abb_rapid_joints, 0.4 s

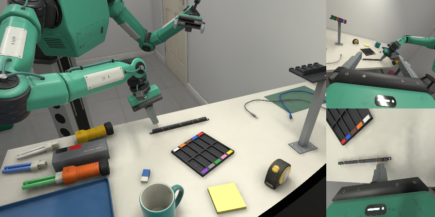R joints 62 58 -87 124 48 -76 -54, 492 -246 44, 30 0 -95, -78 -58 -24, 0. L joints 20 34 -9 113 110 -66 140, 534 151 277, 15 -99 -7, -97 -16 20, 110. Torso joints 656. Camera 762 -900 542, -28 79 -54, 95 30 -6
T_ROB_R: MoveAbsJ [61.6,57.7,-87.0,124.4,48.4,-75.5,-53.6], vmax, fine, tool0;
T_ROB_R: g_MoveTo 0.0;
T_ROB_L: MoveAbsJ [19.6,33.7,-8.7,112.8,110.4,-66.2,139.9], vmax, fine, tool0;
T_ROB_L: g_MoveTo 110.0;
Set_torso [655.8];

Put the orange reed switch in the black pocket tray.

T_ROB_R: MoveAbsJ [66.8,57.9,-85.3,114.1,59.3,-73.6,-74.0], vmax, fine, tool0;
